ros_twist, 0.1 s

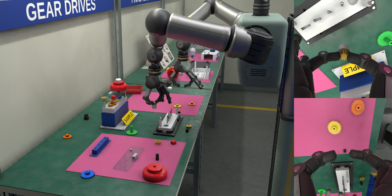R 412 -250 121, 0 1 -100, -100 0 0, 21, tips 0 -21 129, 23 102 129, 0 18 130, -23 103 129. L 498 10 107, 1 0 -100, 53 85 1, 10, tips 0 16 128, 23 -81 143, 0 -11 131, -23 -78 145. Base. Camera 115 1469 642, 26 -91 -32, -96 -27 -1

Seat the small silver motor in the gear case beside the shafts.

right_twist: {linear: {x: 0.000, y: 0.000, z: 0.000}, angular: {x: 0.00, y: 0.00, z: 0.00}}
right_gripper: {position: 0.022}
right_thumb: {thumb_x: 0.000, thumb_y: 0.000, thumb_z: 0.000}
right_index: {index_x: 0.000, index_y: 0.000, index_z: 0.000}
right_middle: {middle_x: 0.000, middle_y: 0.000, middle_z: 0.000}
right_ring: {ring_x: 0.000, ring_y: 0.000, ring_z: 0.000}
left_twist: {linear: {x: -0.098, y: 0.082, z: 0.002}, angular: {x: 0.03, y: -0.01, z: -0.67}}
left_gripper: {position: 0.000}
left_thumb: {thumb_x: 0.000, thumb_y: 0.000, thumb_z: 0.000}
left_index: {index_x: 0.000, index_y: 0.000, index_z: 0.000}
left_middle: {middle_x: 0.000, middle_y: 0.000, middle_z: 0.000}
left_ring: {ring_x: 0.000, ring_y: 0.000, ring_z: 0.000}
cmd_vel: {linear: {x: 0.000, y: 0.000}, angular: {z: 0.00}}
